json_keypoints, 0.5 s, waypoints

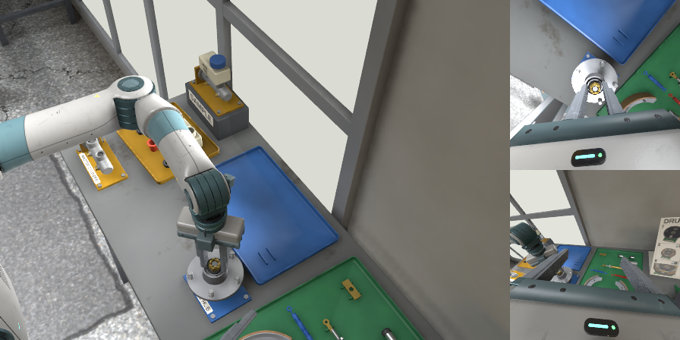R 485 -371 351, 79 44 -43, 30 -89 -35, 128. L 519 -61 123, 0 0 -100, 72 -69 0, 35. Camera 301 -598 1130, 33 55 -77, 87 -50 1
{"right": {"points": [390.6, -423.4, 402.6, 463.0, -305.3, 376.6, 507.9, -436.8, 325.5]}, "left": {"points": [519.1, -61.5, 243.1, 539.2, -80.4, 123.2, 499.3, -42.5, 123.1]}}

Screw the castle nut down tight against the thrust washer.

{"right": {"points": [390.6, -423.2, 402.5, 463.2, -305.1, 376.6, 507.9, -436.6, 325.4]}, "left": {"points": [519.0, -61.7, 243.2, 532.2, -73.8, 123.2, 505.8, -49.2, 123.2]}}
